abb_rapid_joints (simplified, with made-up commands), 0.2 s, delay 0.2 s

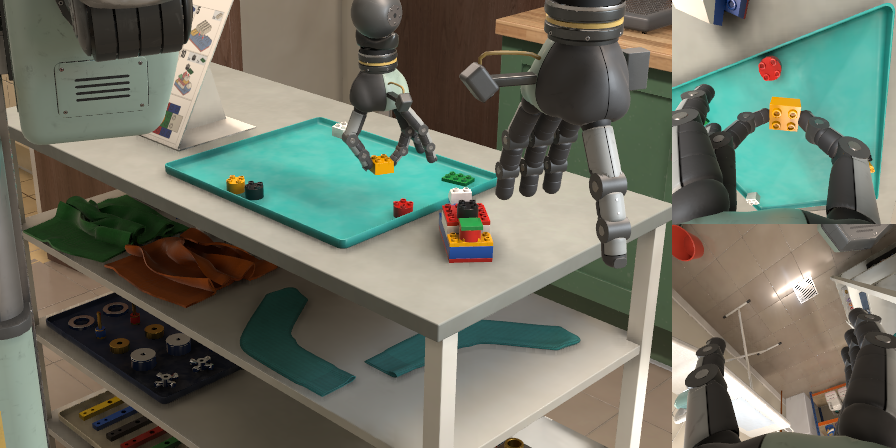R joints 3 131 -12 106 -69 37 17, 383 -550 344, 0 0 -100, 0 100 0, 126, tips 0 -75 145, 23 74 147, 0 74 147, -23 74 147. L joints 96 47 -113 107 -71 -3 152, 500 255 94, 4 1 -100, -100 -5 -4, 26, tips 0 23 145, 23 -77 145, 0 -21 146, -23 -79 145. Torso joints 814. Base. Camera -42 -1297 702, 26 88 -40, 96 -29 -1
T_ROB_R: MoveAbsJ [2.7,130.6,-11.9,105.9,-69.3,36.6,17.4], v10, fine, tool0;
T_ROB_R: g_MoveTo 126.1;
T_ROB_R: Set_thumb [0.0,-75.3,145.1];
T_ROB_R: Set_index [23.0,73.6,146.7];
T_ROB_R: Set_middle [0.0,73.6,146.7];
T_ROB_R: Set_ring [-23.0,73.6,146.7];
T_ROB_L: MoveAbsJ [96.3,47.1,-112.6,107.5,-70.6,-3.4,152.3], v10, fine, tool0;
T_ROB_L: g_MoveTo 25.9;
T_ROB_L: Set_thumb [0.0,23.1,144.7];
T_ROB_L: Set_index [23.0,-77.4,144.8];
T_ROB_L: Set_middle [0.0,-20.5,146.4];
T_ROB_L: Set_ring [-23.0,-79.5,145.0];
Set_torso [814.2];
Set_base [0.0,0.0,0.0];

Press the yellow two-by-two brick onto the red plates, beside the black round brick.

T_ROB_R: MoveAbsJ [2.8,130.4,-12.0,106.1,-69.2,36.3,17.6], v10, fine, tool0;
T_ROB_L: MoveAbsJ [95.5,31.7,-109.7,95.1,-71.6,1.1,143.6], v400, fine, tool0;
T_ROB_L: g_MoveTo 11.3;
T_ROB_L: Set_thumb [0.0,10.4,140.5];
T_ROB_L: Set_index [23.0,-77.5,144.7];
T_ROB_L: Set_middle [0.0,-1.0,139.1];
T_ROB_L: Set_ring [-23.0,-79.4,145.1];
Set_torso [817.7];
